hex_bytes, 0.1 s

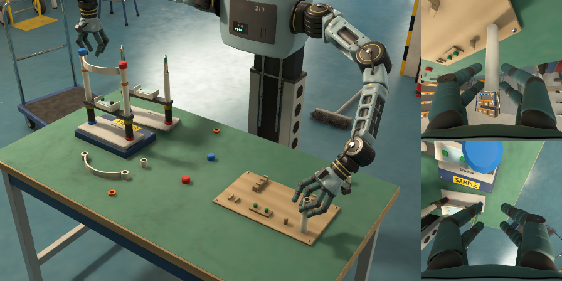R -440 736 1838, 0 100 0, -94 0 33, 29, tips 18 -23 131, 19 23 131, -19 23 131, -19 -22 131. L 266 941 1169, -67 71 -20, 29 1 -96, 30, tips 18 23 130, 19 -23 131, -19 -22 131, -19 22 131. Base. Camera 1787, 0 52 85, 100 0 0

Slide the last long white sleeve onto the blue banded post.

800800800800800800BC380080080080080080080080080080080080080D80080A800800800BB8800800800800800800800800800800800800800800800
